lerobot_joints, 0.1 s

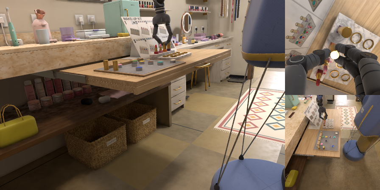R joints 125 42 -125 122 -71 20 -30, 630 -251 908, -7 -3 -100, -97 -24 8, 8, tips 0 -15 176, 15 15 178, -15 15 177. Torso joints 566. Base. Camera 164 985 987, 44 -84 -31, -89 -44 -7
{"j1.pos": 125.4, "j2.pos": 41.7, "j3.pos": -125.5, "j4.pos": 121.8, "j5.pos": -71.0, "j6.pos": 19.7, "j7.pos": -30.1, "grip.pos": 5, "thumb_x.pos": 0.0, "thumb_y.pos": -15.3, "thumb_z.pos": 175.7, "index_x.pos": 15.2, "index_y.pos": 15.1, "index_z.pos": 178.1, "middle_x.pos": -15.2, "middle_y.pos": 14.8, "middle_z.pos": 177.3, "t1.pos": 565.8, "forward.pos": 0.0, "left.pos": 0.0, "turn_left.pos": 0.0}

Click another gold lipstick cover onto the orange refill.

{"j1.pos": 125.9, "j2.pos": 41.8, "j3.pos": -125.1, "j4.pos": 121.9, "j5.pos": -71.5, "j6.pos": 20.3, "j7.pos": -30.0, "grip.pos": 0, "thumb_x.pos": 0.0, "thumb_y.pos": 7.0, "thumb_z.pos": 164.8, "index_x.pos": 15.2, "index_y.pos": -3.9, "index_z.pos": 170.1, "middle_x.pos": -15.2, "middle_y.pos": -2.2, "middle_z.pos": 170.3, "t1.pos": 565.7, "forward.pos": 0.0, "left.pos": 0.0, "turn_left.pos": 0.0}
